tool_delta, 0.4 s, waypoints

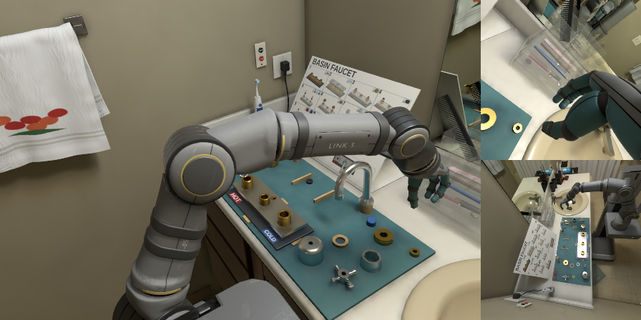R 305 466 522, -1 100 0, 91 0 41, 30, tips 13 18 104, 20 60 105, 5 61 105. Base. Camera 630, -6 54 84, 99 11 0

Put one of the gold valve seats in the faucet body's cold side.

R494506618499500500501t500500501i500500500m500500501 B500500500
